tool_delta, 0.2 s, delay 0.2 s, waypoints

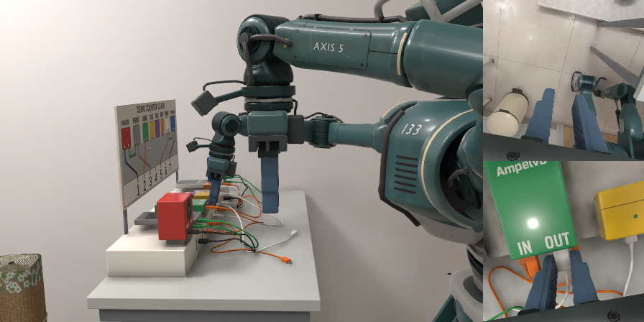R -84 297 1331, -20 98 2, 9 0 100, 16. L 34 150 663, 0 100 0, 9 0 100, 22. Base. Camera 392, 0 14 99, 100 3 0

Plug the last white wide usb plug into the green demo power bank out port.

R500500500500498500507 L500500500500501499500 B500500500
